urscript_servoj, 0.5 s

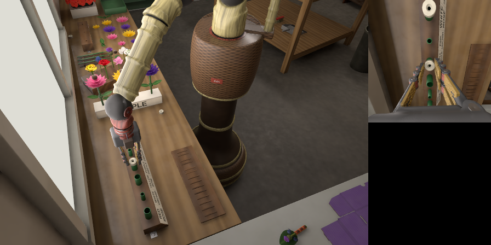R joints 16 56 23 52 0 49 -56, 759 -209 959, 0 0 -100, -64 77 0, 29. Torso joints 419. Base. Camera 1239 148 1772, -65 -20 -73, -30 95 0
servoj([0.2808, 0.9688, 0.4010, 0.9153, 0.0018, 0.8546, -0.9815])
rq_move(200)
set_torso([0.419])
set_base([0.000, 0.000, 0.0000])

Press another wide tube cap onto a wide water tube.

servoj([0.2802, 0.9780, 0.3984, 0.9081, 0.0014, 0.8547, -0.9806])
rq_move(218)
